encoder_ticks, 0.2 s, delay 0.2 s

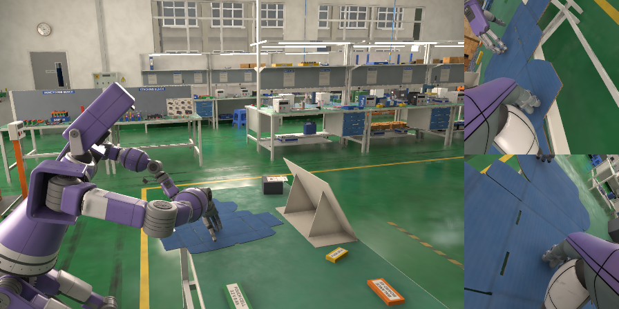R joints 107 28 -88 88 71 -52 -22, 585 -12 23, 27 -18 -95, 22 97 -13, 96, tips 15 -12 123, 22 107 124, 4 106 125, -13 107 122. L joints 84 88 -72 110 96 -36 -67, 465 371 23, 36 25 -90, -33 94 13, 96, tips 15 12 123, 21 -109 123, 4 -106 125, -13 -107 122. Torso joints 347. Base. Camera 332 -1288 691, 25 94 -24, 97 -26 -2
3270,2368,1047,3050,2858,1462,1802,96,15,-12,123,22,107,124,4,106,125,-13,107,122,3002,3054,1225,3302,3146,1641,1287,96,15,12,123,21,-109,123,4,-106,125,-13,-107,122,347,0,0,2048

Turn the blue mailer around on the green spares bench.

3266,2417,1046,3110,2872,1440,1814,96,15,-12,123,25,106,124,4,106,125,-13,107,122,3104,2942,1160,3215,2971,1629,1494,96,15,12,123,21,-102,125,3,-106,126,-13,-107,122,346,0,0,2048
